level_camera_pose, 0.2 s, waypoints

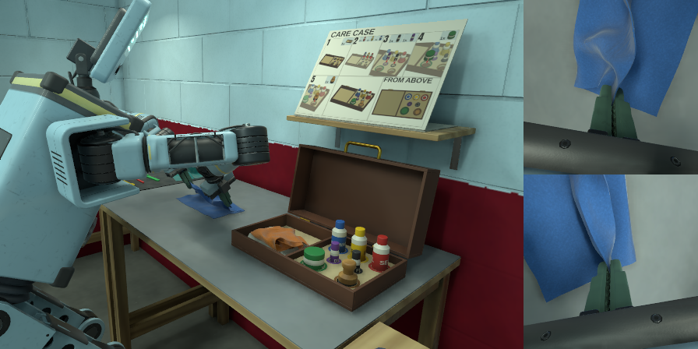R -111 433 1266, 30 85 43, 68 -51 53, 2. L -274 422 1433, 43 89 16, -70 44 -57, 2. Base. Camera 477, 1 25 97, 100 -3 0
R472608567530585543568449553002 L432606608543589516430544443002 B500500500

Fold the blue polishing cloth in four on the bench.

R469611564538579549563440549002 L427609604549584522434553447000
